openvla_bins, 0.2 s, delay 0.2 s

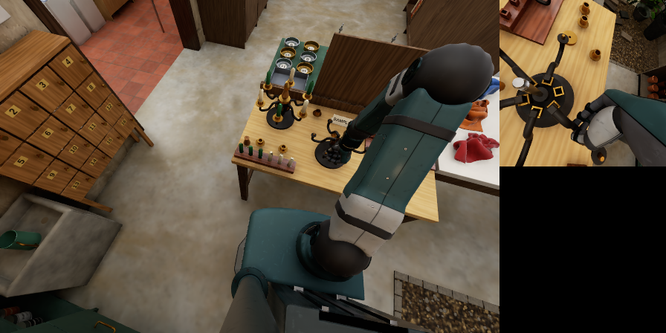R 355 -53 875, -42 -3 91, 55 78 29, 6, tips 15 35 124, 24 55 126, 6 56 125. Base. Camera 886, 0 -43 -90

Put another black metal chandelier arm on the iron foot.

128 129 130 128 128 128 0 128 128 128 128 128 128 128 128 128 128 128 128
